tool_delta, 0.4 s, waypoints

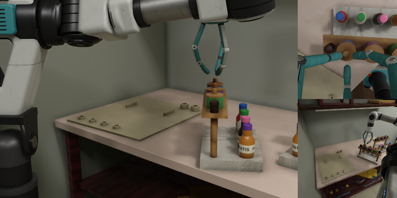R 189 234 1182, 1 100 7, -60 6 -80, 24, tips 0 -18 199, 16 9 199, -16 9 199. Base. Camera 467, -1 26 97, 100 3 0

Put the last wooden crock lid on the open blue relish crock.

R489528438500500500520t500489500i509505500m490505500
